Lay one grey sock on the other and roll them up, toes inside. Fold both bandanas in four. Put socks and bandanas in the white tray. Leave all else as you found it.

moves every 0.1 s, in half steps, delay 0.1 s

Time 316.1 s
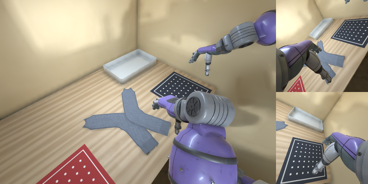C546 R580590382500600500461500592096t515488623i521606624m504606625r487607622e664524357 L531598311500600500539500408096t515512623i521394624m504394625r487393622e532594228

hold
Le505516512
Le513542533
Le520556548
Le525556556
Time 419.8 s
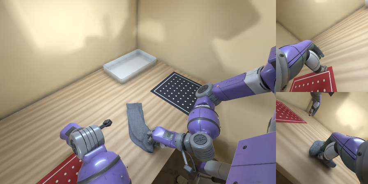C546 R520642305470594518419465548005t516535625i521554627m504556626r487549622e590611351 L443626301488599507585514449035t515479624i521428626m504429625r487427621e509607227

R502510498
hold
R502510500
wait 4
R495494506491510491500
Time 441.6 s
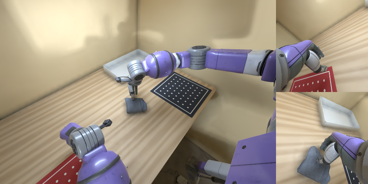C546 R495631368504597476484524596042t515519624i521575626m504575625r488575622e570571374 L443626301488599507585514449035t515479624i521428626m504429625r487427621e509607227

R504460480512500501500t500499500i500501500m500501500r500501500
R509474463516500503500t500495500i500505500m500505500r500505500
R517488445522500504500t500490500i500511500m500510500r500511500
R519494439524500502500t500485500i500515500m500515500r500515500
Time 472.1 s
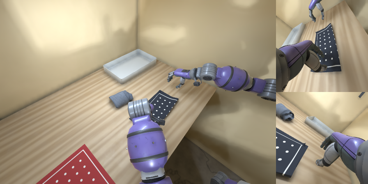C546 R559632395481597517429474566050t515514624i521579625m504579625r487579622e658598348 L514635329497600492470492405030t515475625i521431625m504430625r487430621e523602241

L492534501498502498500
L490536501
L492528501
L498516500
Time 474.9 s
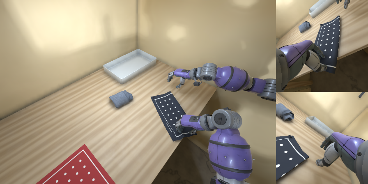C546 R559632395481597517429474566050t515514624i521579625m504579625r487579622e658598348 L567643324508600495584491447030t515475625i521431625m504431625r487430621e580623246

L536502543500466500500
L532502543500468500500i500499500
L523500532500476500500
L511500517
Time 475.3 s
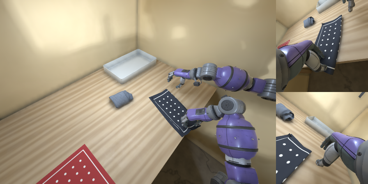C546 R559632395481597517429474566050t515514624i521579625m504579625r487579622e658598348 L574643333508600497595491469030t515475625i520431625m504431625r487430621e589620257

Li501499500
hold
hold
hold
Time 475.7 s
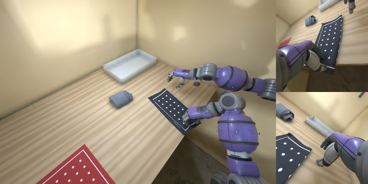C546 R559632395481597517429474566050t515514624i521579625m504579625r487579622e658598348 L575643334509600497595491471030t515475625i521430625m504431625r487430621e589619258

hold
L500502500
L500504500
L506504497
L517504493
L519504492
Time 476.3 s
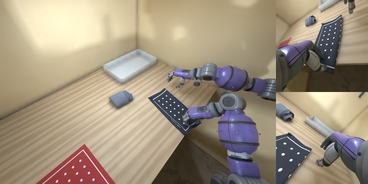C546 R559632395481597517429474566050t515514624i521579625m504579625r487579622e658598348 L576643334508600498595492471030t515475625i521430625m504431625r487430621e590619257

L510504495
hold
Li499501501
Lm501500500
L500496498500506500500t500506500i500494501m501494500r500494500e486504497
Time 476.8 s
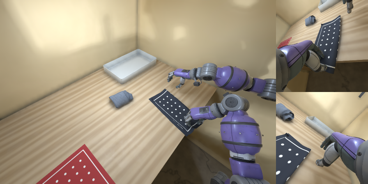C546 R559632395481597517429474566050t515514624i521579625m504579625r487579622e658598348 L577643333508600498595492471030t515475625i521430626m504431625r487430621e591619257

L497480494504520504500t500510500i500488500m500490500r500490500e461510492
L491470493507530509500e439512487
L485474493507532509500i500496499e429510484
L479482492505532508500e432506480
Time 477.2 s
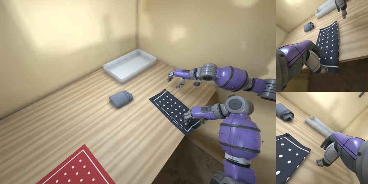C546 R559632395481597517429474566050t515514624i521579625m504579625r487579622e658598348 L575638332503600501589498454050t515485625i521420626m504421625r487421621e579622254

L473488492507532509500i500501500e438506470
L471490489507532509500e443504463
L473492490507534509500
R509500485 L475492490507534509500
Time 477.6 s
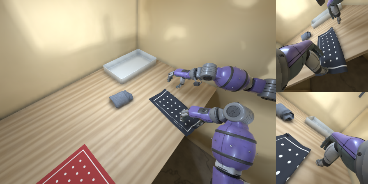C546 R559632395481597517429474566050t515514624i521579625m504579625r487579622e658598348 L570635330497600505576506436050t515485625i521420626m504421625r487421621e569622249

R526502456502498500500 L479494488507532509500
R542502431504496502500 L485496487509530509500
R554500416504494504500e577512473 L491496483513528511500e467496445
R558500409504494504500e581508469 L500498480517524514500e475494438
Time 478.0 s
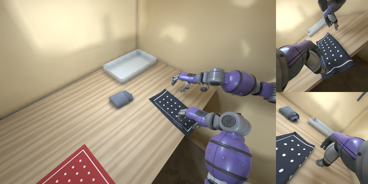C546 R568632382478596519428471563050t515514624i521579625m504579625r487579622e670601344 L566634327491598515556517419050t515485625i521420626m504421625r487420621e557621236

R557502405504492504500e577506465 L506500478523518514500
R555502404504492504500 L514502477529514513500
R552502406504494504500 L522502476529512513500
R546504408505494508500 L528504474529514515500
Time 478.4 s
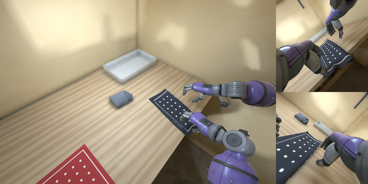C546 R580632361474594521426466558050t515514624i521579625m504579625r487579622e686602335 L568634323484592535543539418050t515485625i521420626m504421625r487420621e554619221

R538508411511490515500 L531504473531514515500
R528510412516488524500e563506425 L529504472529514513500
R518510415518488528500e554510412 L528506474527512512500
R513510417518488528500e545512400 L522506482521510510500
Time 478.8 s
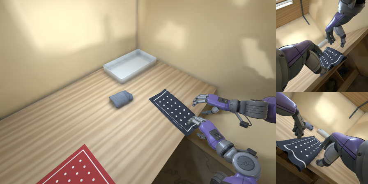C546 R586633342457586528429449548050t515514624i521579625m504579625r487579622e700604319 L575634318479580556529560425050t515485625i521420626m504421625r487420621e554616207

R513510425518490526500e536512391 L511502491
R509510445513492517500
R504508474505496507500 L500500500500500500500
hold
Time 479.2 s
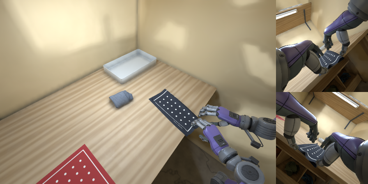C546 R587634331445577533434436539050t515514624i521579625m504579625r487579622e705605302 L576634317479577560526564427050t515485625i521420626m504421625r487420621e554615205

hold
hold
hold
R498524504500504500500 L496524502502502500500
R495548506500506500500 L493546505502506500500
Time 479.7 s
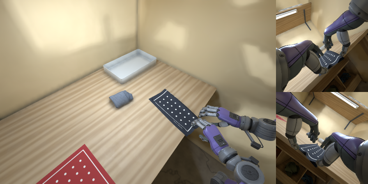C546 R587635331445577533434436539050t515514624i521579625m504579625r487579622e704606300 L576635317479577560526564427050t515485625i521420626m504421625r487420621e554615205

R492558505500508502500 L491558507500508502500
R489556509500508502500 L489554509500508502500e483496509
R485540515500506500500e470520479 L485538513502506500500
R480520518 L480520518
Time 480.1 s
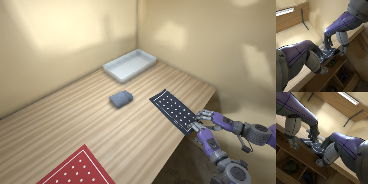C546 R585647333446576536437435542050t515514624i521579625m504579625r487579622e698611290 L574646319482576562521565427050t515485625i521420626m504421625r487420621e551614206

R478508522 L476510522
R478502522t500503500i500497500m500497500r500497500 L476502522t500497500i500503500m500503500r500503500
R484498517t500506500i500495500m500495500r500495500 L483498515t500495500i500505500m500505500r500505500
R491498507i500495500m500495500r500495500 L489496507t500495500i500505500m500505500r500505500
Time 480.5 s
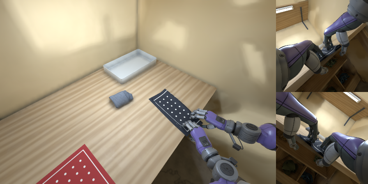C546 R581648338447576536437435543047t515516624i521577625m504577625r487578622e694614295 L569648323482576562521565427047t515484625i521422626m504422625r487422621e549614209

R498496502t500504500i500495500m500495500r500495500 L496494502t500495500i500506500m500505500r500505500
R502494498t500503500i500495500m500495500r500495500 L500494498t500496500i500506500m500505500r500505500
R504494498t500503500i500495500m500495500r500495500 L500494496t500496500i500506500m500505500r500505500
R504494498t500503500i500495500m500495500r500495500 L501494494t500495500i500506500m500505500r500505500
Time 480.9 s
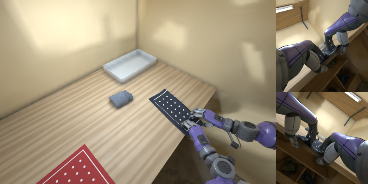C546 R580647338447576536437435543035t515521624i521571625m504571625r487571622e694613296 L568647324482576562521565427034t515478625i521430626m504429625r488429621e548614209

R504494498t500503500i500495500m500495500r500495500 L501494494t500495500i500506500m500505500r500505500
R504494496t500504500i500495500m500495500r500495500 L500496496t500495500i500506500m500505500r500505500
R502494496t500504500i500495500m500495500r500495500 L502494496t500495500i500506500m500505500r500505500
R502494498t500504500i500495500m500495500r500495500 L502494496t500495500i500506500m500505500r500505500
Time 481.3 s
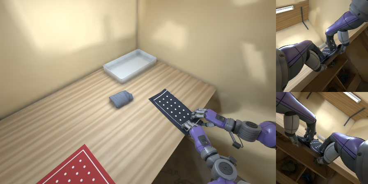C546 R581646337447576536437436543024t515525624i521564625m504564625r487565622e695613296 L568646323482576562521565427021t515472625i521437626m504435625r488435621e548613208

R504494498t500504500i500495500m500495500r500495500 L500494496t500495500i500507500m500505500r500505500
R504494498t500504500i500495500m500495500r500495500 L500494496t500495500i500507500m500505500r500505500
R504494498t500504500i500494500m500495500r500495500 L500494496t500494500i500507500m500505500r500505500
R504494496t500504500i500494500m500495500r500495500 L500494496t500494500m500505500r500505500
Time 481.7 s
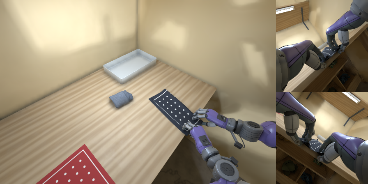C546 R582645337447576536437435543013t515530624i521558626m504558625r487558622e696612296 L569644322482576562521565427008t515466625i521445626m504442626r487442622e548613207

R504494496t500504500i500494500m500495500r500494500 L500494496t500494500i500507498m500506500r500505500
R502496498t500505500i500494499m500494499r500494500 L501494494t500494500m500506500r500505500
R502496498t500505500i500494499m500494500r500494500 L501494494t500493500m500506500r500505500
R502494498t500505500i500495499m500495500r500495500 L500496496t500491499m500506500r500505500
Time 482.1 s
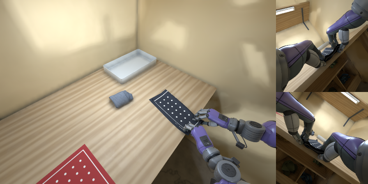C546 R583644336447576536437435543001t515535624i521551625m504551625r487551622e697611296 L569643321482576562521565427000t515462626i521449626m504449626r487448622e547612206

R502496498t500506500m500496500 Lt500494498i500503499m500501499r500504500
Rt500507500 Lt501489496i499507498m500503498
Rt500507498i499496499 Lt501483495i499511496m500506497
Rt500513496i499493497m501495497 Lt501481495i499512496
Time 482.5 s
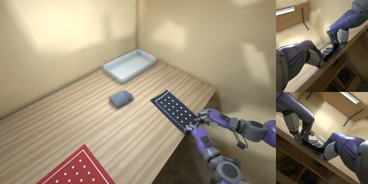C546 R583643336447576536437435543000t515535626i521549625m504549627r487547622e698611296 L569643320482576562521565427000t515461626i521449626m504451626r487453622e547612206

Rt501517494i499490496m501494497 Lm501506498
Lt501481494
hold
hold
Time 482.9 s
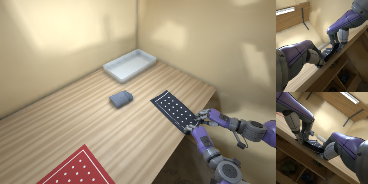C546 R583643336447576536437435543000t516535626i522549625m504549627r487547622e698611296 L569643320482576562521565427000t516459626i523449626m504451626r487453622e547612206

hold
R491474515491500493500 L489474515490502495500e472496522
R479448530483500486500 L477448532481502488500e450494548
R470436542478498480500 L466436549473502486500e437490573
R466434547474498478500 L461434557469502483500e434484592
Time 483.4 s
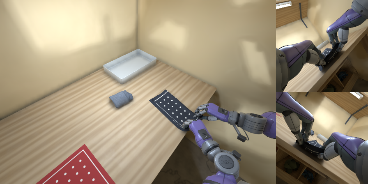C546 R579634342454584528432446549000t516535626i522549625m504549627r487547622e694609316 L564634326488584553525554420000t516459626i523449626m504451627r487453622e538611215

R461440553472498477500 L458438561469504483500e434476605
R457448558474498478500 L454448568471504483500e442470607
R452462564474498478500 L449464574471502483500e453464602
R450474568474498480500 L447474578471502483500
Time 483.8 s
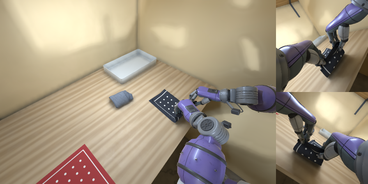C546 R570623354469595510423469557000t516536625i522549625m504549627r487547622e678603339 L554623340500594533528532409000t516458626i524448626m504451627r487453622e525605238

R450486570476498480500 L443488579471502483500
R447498572474498480500 L443500581472502481500
R450516568474498480500 L445516579472502481500
R452528564476498480500 L447528576471502483500
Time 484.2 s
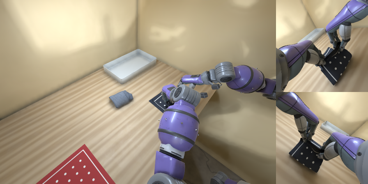C546 R560624368485598490419494559000t516536625i523550625m504549627r487547622e659596350 L542623357513599511529506405000t516458626i524448626m504451627r487453622e522596258

R459538555478498482500 L456538564475502486500
R466544547479500484500 L463544553479500488500
R475544538483500484500 L470546542481500488500
R477544532485500485500 L473546536481500488500
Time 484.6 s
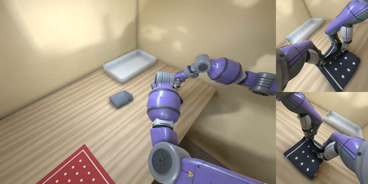C546 R552632378499597474419514557000t516536625i523550625m504549627r487547622e643591352 L534632369524597493527486405000t516458626i524448626m504451627r487453622e526590274

R481544528485500487500 L475546530481500490500
R484540523487500489500 L480540524485500493500
R491526515493500493500 L489526515490500497500
Li497511496
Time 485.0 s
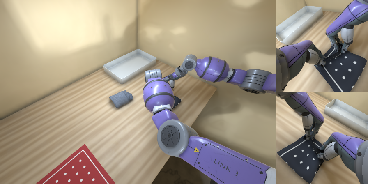C546 R549640383507593465420526555000t516536625i523550626m504549627r487547622e631587351 L530640374530594482525474407000t516458626i524448626m504451627r487453622e532584286

Rt500510496i498497498m500499497r500505500 Lt500491497i497506498m500500498r500495500
Rt500500498i499510501m500511500r500510500 Lt500504499i499495500m500489500r500487501
Rt499492499i499514500m500514500r499521502 Lt500513499i499488500m500484499r500484500
Rt499489500i500517500m500513499r500515500 Lt501514498i499485499m500485499r500489500
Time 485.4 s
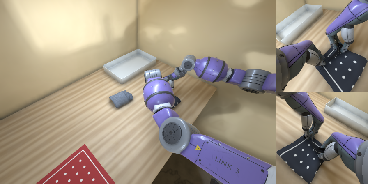C546 R549640383507594466421526555008t515535624i521558626m504559626r487559623e631588351 L530640374530594482526474407005t515462625i522444627m504441626r487441622e532584286

Rt500492501i500509500m500508499 Lm500492499r500492499
Lt500505500i499494499
Rt500499500 Li500499500
hold
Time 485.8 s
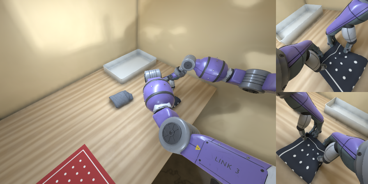C546 R549640383507594466421526555025t515527624i521567626m504566625r487567622e631588351 L530640374530594482526474407025t515473625i521434625m504433625r487433621e532584286

hold
R500498500t500498500i500502500m500502500r500502500 L500498502t500502500i500498500m500498500r500497500
R495492508502500502500t500496500i500503500m500504500r500504500 L495492508504500500500t500504500i500496500m500496500r500496500
R489484515506500505500 L491484515508500503500t500503500
R489474515509500509500 L489476515511500507500
R491468511513502511500 L491468511515500509500
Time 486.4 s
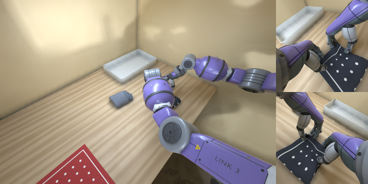C546 R547638385505595468420523556031t515524624i521570626m504570625r487570622e631587352 L529638376528595486526478406031t515476625i521430625m504430625r487429621e532583286

R495466508517502514500 L493464505517498510500
R498464502517500514500 L498464502519498510500
R500476500511500509500 L500478500
L500492500504500502500
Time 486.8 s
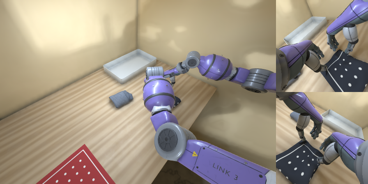C546 R546630386495598480419508558032t515523624i521570626m504570625r487571622e637588353 L527630377521598498528492404032t515476625i521430625m504430625r487429621e528586280

hold
L500502500
hold
hold
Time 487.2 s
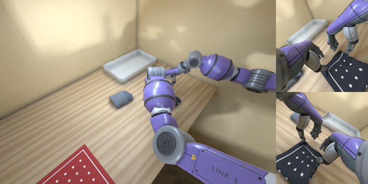C546 R546630387495598480419507558032t515523624i521570626m504570625r487571622e637588353 L527630378520598499528493404032t515476625i521430625m504430625r487429621e528586280

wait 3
B500500504
B500500517
L500502500 B500501534
B500501550
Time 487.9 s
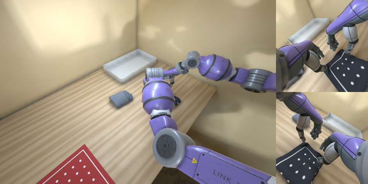C546 R539630383495598480416507554032t515523624i521570626m504570625r487571622e632588353 L521630373520598500533493406032t515476625i521430625m504430625r487429621e526586275

B499502560
L500500498 B499502564
B499501564
B499501555
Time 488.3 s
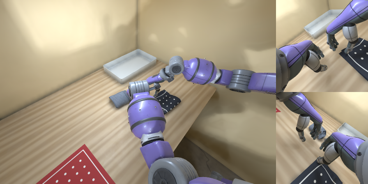C546 R515630363500598479407507537032t515523624i521570626m504570625r487571622e612588352 L499630349520598504550493414032t515476625i521430625m504430625r487429621e523586255

B499501543
B500500527
hold
hold
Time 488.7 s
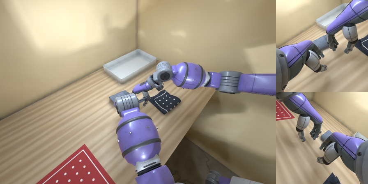C546 R505630352502598480404507528032t515523624i521570626m504570625r487571622e602588350 L490630337520598506558493419032t515476625i521430625m504430625r487429621e523586246

hold
hold
hold
hold
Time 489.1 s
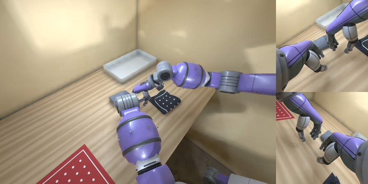C546 R506630353501598479405507529032t515523624i521570626m504570625r487571622e603588350 L491630338520598505558493419032t515476625i521430625m504430625r487429621e523586246

hold
L500500498
L501500492
L498498482e507518487
L493498469502500500500e514530481
L488496455e517538469
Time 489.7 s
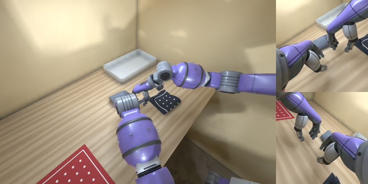C546 R506630353501598479405507529032t515523624i521570626m504570625r487571622e603588350 L490630335520598506558493419032t515476625i521430625m504430625r487429621e524590243

L478496434500496502500e519544462
L466498413497492506500e524548454
L455498392497488508500e527548446
L451500373493484507500e531546445
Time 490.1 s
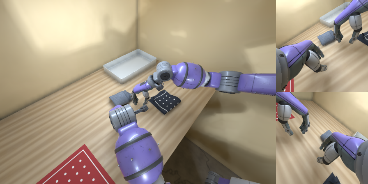C546 R506630353501598479405507529032t515523624i521570626m504570625r487571622e603588350 L484629319516598506561495421032t515476625i521430625m504430625r487429621e529600233

L452502363489480507500e531540447
L456502360487480509500e531534449
L464502360485480509500e530530451
L474502381485482507500e526520460
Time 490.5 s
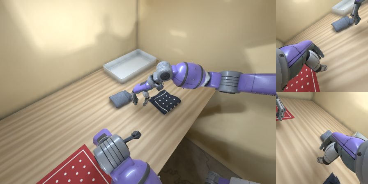C546 R506630353501598479405507529032t515523624i521570626m504570625r487571622e603588350 L474629288510600501572494431032t515476625i521430625m504430625r487429621e537608221

L482500406488486505500e519514470
L491500443492490501500e512508483
L498502476e505504494
hold
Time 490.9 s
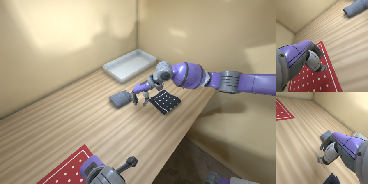C546 R506630353501598479405507529032t515523624i521570626m504570625r487571622e603588350 L471629270507600495579491439032t515476625i521430625m504430625r487429621e540610217

hold
hold
hold
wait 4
R521500514506510503500t500497500i500503500m500503500r500503500 L500512502500500502500t500499500i500501500m500501500r500501500
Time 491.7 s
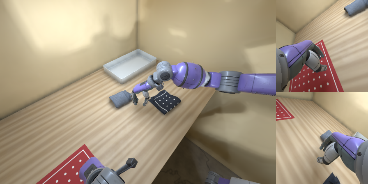C546 R506630353501598479405507529032t515523624i521570626m504570625r487571622e603588350 L471629270507600495579491439032t515476625i521430625m504430625r487429621e540610217

R544498528510520505500t500492500i500509500m500509500r500509500 L498524502
R559498537512526505500t500492500 L500528500
R561498540514528505500 L502524500
R561500540516528505500 L500516500
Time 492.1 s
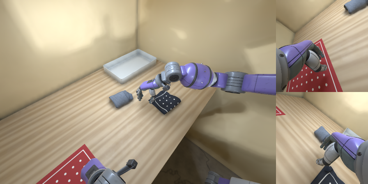C546 R516630360494599489411500546048t515515624i521578626m504579625r487579622e616593354 L471635270507600495579492439030t515475625i521431625m504430625r487430621e541611216

R561500540516528505500
R561500540514528505500
R563502542514530505500
R561504540514530505500
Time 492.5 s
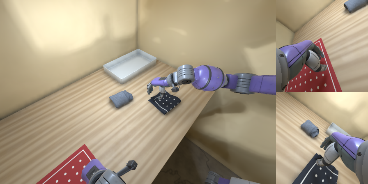C546 R530630370489599502424490564049t515515624i521579626m504579625r487579622e629596356 L471635270507600495579492439030t515475625i521431625m504430625r487430621e542612216

R559506539516528505500e552504503
R559508539516528503500
R561508540514528503500
R553508535512524505500
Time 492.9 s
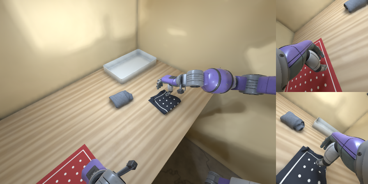C546 R543631379486598515440480577049t515515624i521579626m504579625r487579622e640597356 L471635270507600495579492439030t515475625i521431625m504430625r487430621e542612216

R546508530512522505500
R525504516
R508500505502504500500
R500500500
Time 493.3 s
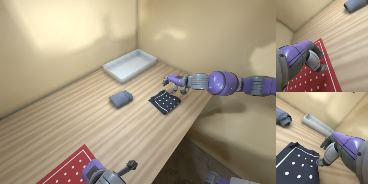C546 R549632384486597522448474581049t515515624i521579626m504579625r487579622e645598355 L471635270507600495579492439030t515475625i521431625m504430625r487430621e542612216

hold
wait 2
L500508500
L498522498
L496534496
